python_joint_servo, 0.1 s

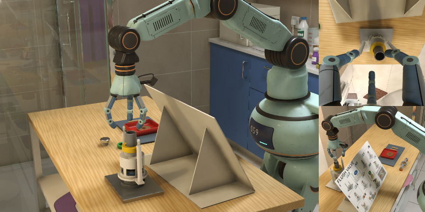R joints -9 48 56 -1 71 -52, 643 99 208, 0 0 -100, 49 87 0, 70, tips 0 -43 147, 37 21 147, -37 22 147. Torso joints 312. Base. Camera 1097 1405 695, -37 -88 -30, -92 40 -2
arm.servo_j([-0.151, 0.840, 0.977, -0.013, 1.239, -0.901])
arm.gripper.move(0.070)
arm.move_thumb(0.000, -0.043, 0.147)
arm.move_index(0.037, 0.021, 0.147)
arm.move_middle(-0.037, 0.022, 0.147)
torso.move(0.312)
base.move(0.000, 0.000, 0.000)

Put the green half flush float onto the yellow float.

arm.servo_j([-0.062, 0.802, 0.985, -0.005, 1.271, -0.992])
arm.move_index(0.038, 0.022, 0.147)
arm.move_middle(-0.038, 0.022, 0.147)
